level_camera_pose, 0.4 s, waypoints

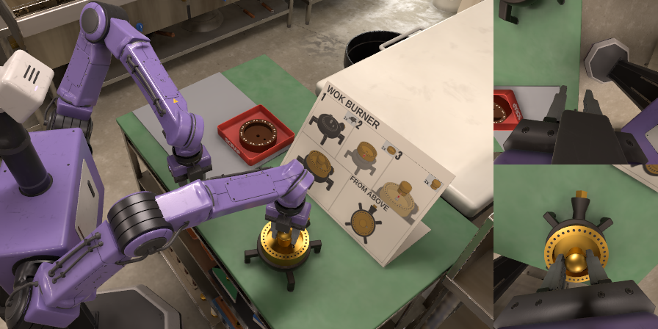R 97 952 591, 0 100 0, 94 0 -34, 39. L -133 910 700, 0 100 0, -90 0 -44, 34. Base. Camera 1056, 0 76 65, 100 0 0
R524738398500600500594500466039 L467728425500600500410500456034 B500500500

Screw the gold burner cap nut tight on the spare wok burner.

R524738398500600500593500464079
